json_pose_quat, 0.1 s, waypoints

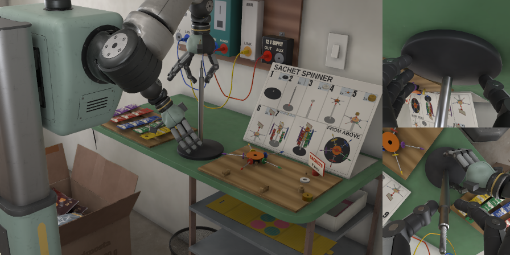R 545 -1 258, 1 0 -100, -72 70 -1, 23, tips 0 -21 145, 23 99 132, 0 19 146, -23 98 133. L 527 13 37, 37 -49 -79, 70 71 -10, 95, tips 0 57 145, 23 -55 146, 0 -55 147, -23 -55 147. Base. Camera -553 -1020 682, 67 65 -37, 70 -72 0
{"right": {"position": [0.545, -0.001, 0.258], "rotation": [0.004, -0.390, 0.921, -0.001], "gripper": 0.023, "thumb": [0.000, -0.021, 0.145], "index": [0.023, 0.099, 0.132], "middle": [0.000, 0.019, 0.146], "ring": [-0.023, 0.098, 0.133]}, "left": {"position": [0.527, 0.013, 0.037], "rotation": [0.277, 0.345, 0.881, -0.167], "gripper": 0.095, "thumb": [0.000, 0.057, 0.145], "index": [0.023, -0.055, 0.146], "middle": [0.000, -0.055, 0.147], "ring": [-0.023, -0.055, 0.147]}, "base": [0.000, 0.000, 0.000]}

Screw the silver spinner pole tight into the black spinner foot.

{"right": {"position": [0.545, -0.002, 0.258], "rotation": [0.003, -0.686, 0.728, -0.003], "index": [0.023, 0.102, 0.129], "ring": [-0.023, 0.102, 0.130]}, "left": {"position": [0.525, 0.014, 0.030], "rotation": [0.267, 0.344, 0.882, -0.179], "gripper": 0.094, "thumb": [0.000, 0.056, 0.146], "middle": [0.000, -0.056, 0.147], "ring": [-0.023, -0.056, 0.147]}}
